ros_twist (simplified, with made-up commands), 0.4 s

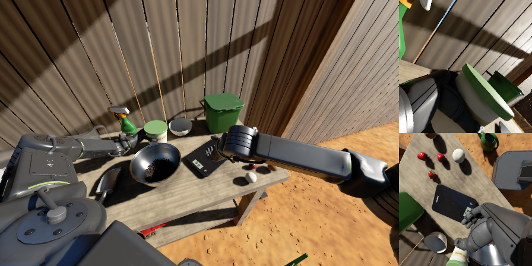R 475 163 221, 63 73 -26, -17 -19 -97, 31, tips 12 18 105, 18 61 105, 3 61 105, -10 62 102, -23 63 92. L 510 515 101, 57 -81 -13, -82 -58 0, 81, tips 12 13 101, 17 -92 101, 3 -91 104, -10 -91 101, -24 -89 85. Camera 129 43 585, 67 35 -65, 46 -89 0

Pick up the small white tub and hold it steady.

right_twist: {linear: {x: 0.005, y: 0.043, z: 0.001}, angular: {x: 0.00, y: 0.00, z: 0.00}}
right_gripper: {position: 0.031}
right_thumb: {thumb_x: 0.000, thumb_y: 0.000, thumb_z: 0.000}
right_index: {index_x: 0.000, index_y: 0.000, index_z: 0.000}
right_middle: {middle_x: 0.000, middle_y: 0.000, middle_z: 0.000}
right_ring: {ring_x: 0.000, ring_y: 0.000, ring_z: 0.000}
right_little: {little_x: 0.000, little_y: 0.000, little_z: 0.000}
left_twist: {linear: {x: 0.021, y: -0.141, z: 0.131}, angular: {x: 0.00, y: -0.01, z: 0.27}}
left_gripper: {position: 0.074}
left_thumb: {thumb_x: 0.002, thumb_y: -0.007, thumb_z: -0.001}
left_index: {index_x: 0.001, index_y: 0.007, index_z: 0.002}
left_middle: {middle_x: 0.001, middle_y: 0.010, middle_z: 0.003}
left_ring: {ring_x: -0.002, ring_y: 0.025, ring_z: 0.008}
left_little: {little_x: 0.000, little_y: 0.003, little_z: 0.003}
